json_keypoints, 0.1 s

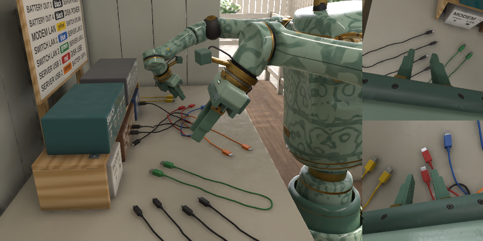R 516 -302 881, -43 -39 -81, -67 74 0, 33. L 476 404 1042, 57 1 -82, 1 -100 -1, 30. Base. Camera 508 1023 1324, 0 -92 -39, -100 1 -2
{"right": {"points": [567.5, -254.6, 978.5, 533.2, -321.1, 881.0, 497.8, -282.0, 881.0]}, "left": {"points": [407.0, 402.9, 1140.0, 475.7, 379.0, 1041.3, 475.5, 429.2, 1041.7]}, "base": [0.0, 0.0, 0.000]}

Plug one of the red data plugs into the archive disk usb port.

{"right": {"points": [561.7, -252.0, 963.9, 531.8, -319.8, 865.9, 494.5, -282.6, 865.8]}, "left": {"points": [407.1, 402.9, 1139.9, 475.8, 378.9, 1041.3, 475.5, 429.1, 1041.7]}, "base": [0.2, 0.0, 0.000]}
